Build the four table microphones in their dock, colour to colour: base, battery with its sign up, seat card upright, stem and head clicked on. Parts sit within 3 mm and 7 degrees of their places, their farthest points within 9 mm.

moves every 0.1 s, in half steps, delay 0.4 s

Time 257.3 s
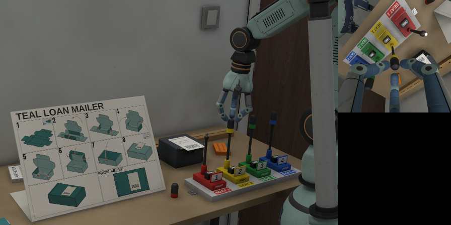C517 R554615634492600505421491560027t500479645i519511646m481511645e619512585

R433516461
R422528455499500497500
R421542453497500497500
R423552453
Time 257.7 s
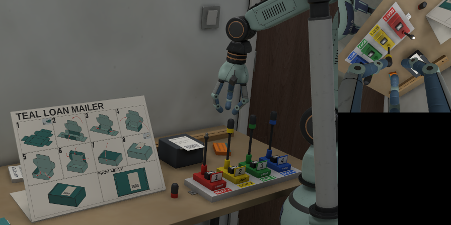C517 R547611629493600504421492561033t500475646i521512646m478512646e619512588

R428560457496500499500
R436568458496500499500
R442574458496500499500
R450576454
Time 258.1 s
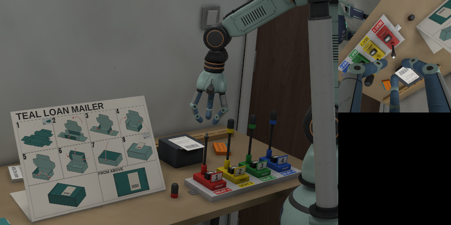C517 R530620619496600503421495561034t500475646i521512646m478513646e604512598

R459576446498498499500
R467574441497498497500
R478568446
R488560458
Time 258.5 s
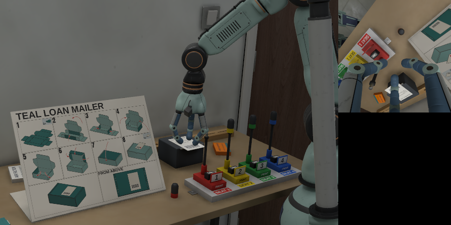C517 R517635610498600501421498561034t500475646i521512646m478513646e585517602

R497546478
R499534491
R501518498
R500506500
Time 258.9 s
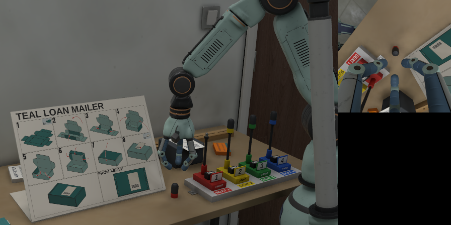C517 R512650598501600500420500560034t500475646i521512646m478513646e570523600

hold
hold
R502510501
R502520501
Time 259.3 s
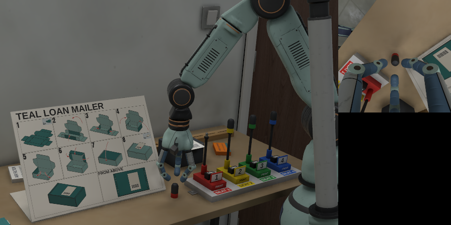C517 R512654597500600500420500560034t500475646i521512646m478513646e567525600

R501528503
R501534503
R500534500
R500528500
R500520500t500506498i492496497m508495497
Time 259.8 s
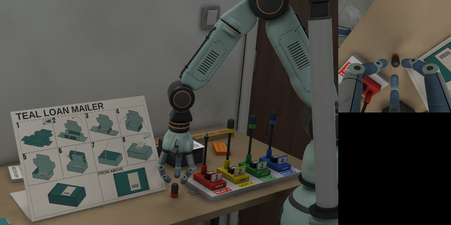C517 R512657597500600500420500560034t500475646i521512646m478513646e564527600

R500512500t500500501i499500500m501500500
Rt500508497i489494495m511494495
Rt500498501i503502502m497502502
Rt500503501i499500502m501499502
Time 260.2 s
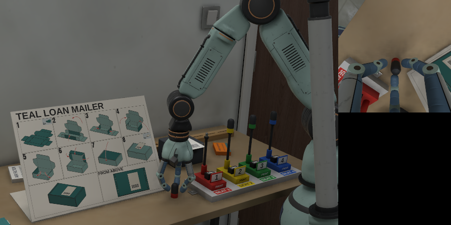C517 R512664597500600500420500560034t500475646i521512646m478512646e560530600

Ri504503502m496503502
Rt500504501
Rt500505500
Rt500502499i496497499m505497499
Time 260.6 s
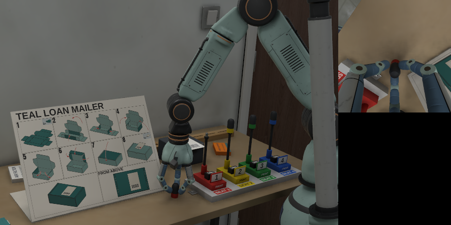C517 R512665597500600500420500560022t500480645i516509644m484509644e559530600

Rt500509495i485491493m515491493
Rt500502500i497498500m504498500
Rt500502500i498499500m502499500
Rt500511495i487493493m513493493
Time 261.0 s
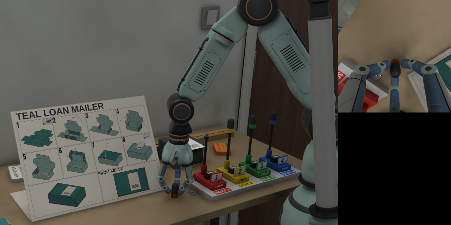C517 R512665597500600500420500560026t500484647i519512646m480512646e559530600

Rt500519489i476487484m524486484
R500498500t500521486i473485480m527485480
R500488500t500520487i474485481
R502474501t500519488i474486482
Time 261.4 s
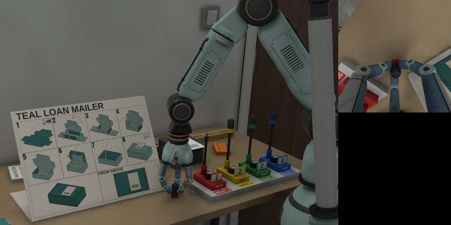C517 R512665597500600500420500560019t500485646i516509646m484509646e559530600

R503452509t500519489m526485482
R506432521
R513420536
R520414549
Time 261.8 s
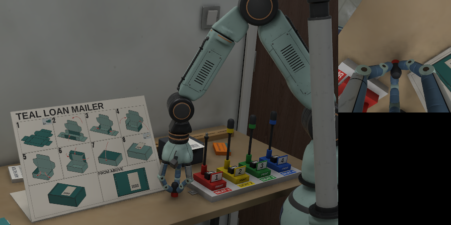C517 R512663597500600500420500560015t500488644i515508645m485508645e562528600

R527412553
R532412550
R536414544
R543412537
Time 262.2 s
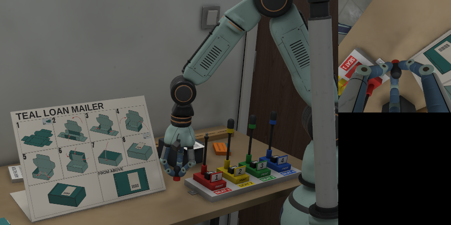C517 R514648603499600500420500560015t500487645i515508645m485508645e576521602

R546416532501502498500
R548422528
R543442523
R536466518m527486482
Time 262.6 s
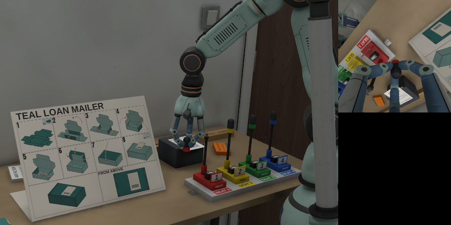C517 R522629613499600500420499560015t500487645i515508645m485508645e594515601

R525496513
R515520505
R508530503
R502530501
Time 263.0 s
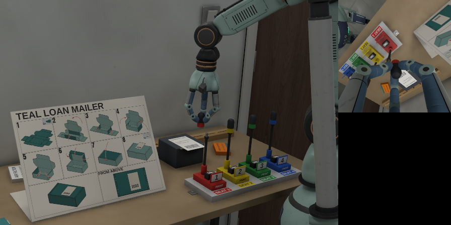C517 R532614619499600500421500561015t500487645i515508645m485508645e607512597

R500518500
hold
hold
hold
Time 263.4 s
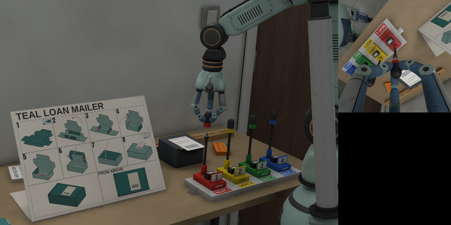C517 R535618620500600500421500561015t500487645i515508645m485509645e606512597

R500504500499500502500
R500506500501500503500
R500506500503500503500
R501506498
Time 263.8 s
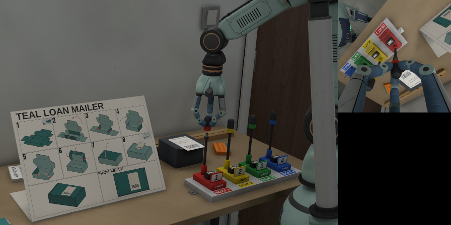C517 R535619620500600500421500561015t500487645i515508645m485509645e606512597

R502508501
R500510500
R500510500
R500508500
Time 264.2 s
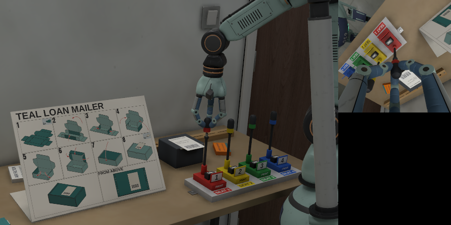C517 R535621620498600501421498561015t500487645i515508645m485509645e606512597

hold
hold
R500508500
R500514500t500518489i473487482m527487481
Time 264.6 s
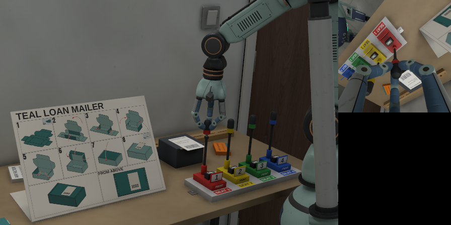C517 R535622620498600501421498561015t500488645i515508645m485509645e605512598

R500518500
R500518500
R500522500
R500524500t500519489i474485482m525485482
R500522500
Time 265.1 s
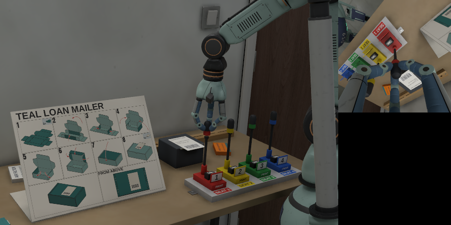C517 R535623620498600501421498561015t500488644i515508645m485509645e605512598

R500524500
R500524500
R500524500
hold
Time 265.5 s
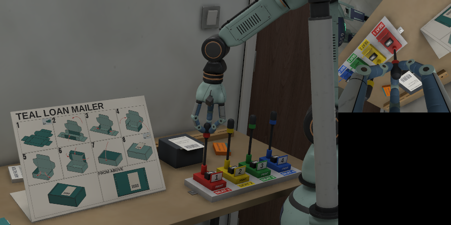C517 R535625620498600501421497561015t500488644i515508644m485509644e604513598

hold
R500516500t500527481i465480471m535480471
R500508500t500523485i470483477m530483477
R500504500t500508496i489493494m511493494
R500500500t500499500i501500500m499500500
R500498500t500497500i502501500m498501500
R500496500t500497500i502502500m497502500
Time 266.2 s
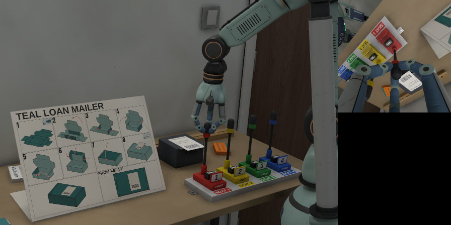C517 R535625620498600501421497561014t500488644i514508644m485508644e604513598

R500486500
R500472500i501501500
R500454500t500496500m501500500
R502442501t500490501i506503501m495503501
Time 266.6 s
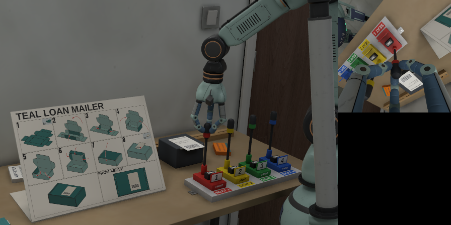C517 R535624620498600501421498561020t500485644i517509645m483510644e604513598

R511442497t500478502i517509502m484509502
R524448491499500497500t500478502i518510502m482510502
R539452485
R547458484499500497500
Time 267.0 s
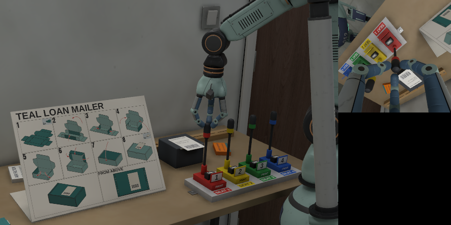C517 R535617620498600501421498561025t500482644i518511645m482511644e609512596

R542468487i503502500m497502500
R528480490499500497500t500499500
R514490496
R503498499
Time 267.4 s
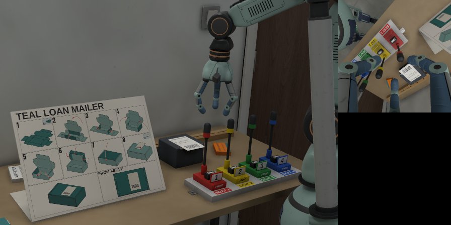C517 R541606618499600501421499561066t500459647i535520647m465520646e621512592

hold
hold
hold
hold
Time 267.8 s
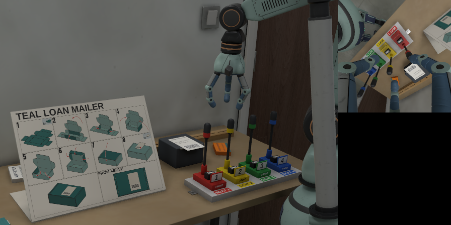C517 R547602616500600500421500561070t500457647i537521647m463521646e625512591

hold
hold
hold
hold
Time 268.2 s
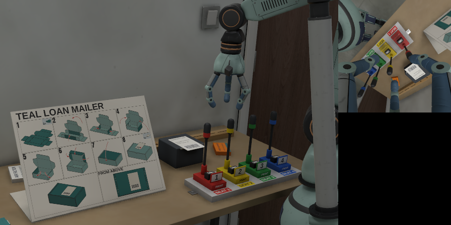C517 R547602616500600500421500561070t500457647i537521647m463521646e625512591

hold
hold
hold
hold
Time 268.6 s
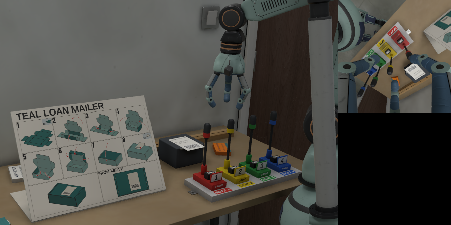C517 R547602616500600500421500561070t500457647i537521647m463521646e625512591

hold
hold
hold
hold
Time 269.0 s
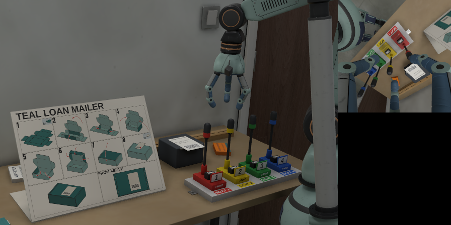C517 R547602616500600500421500561070t500457647i537521647m463521646e625512591

done
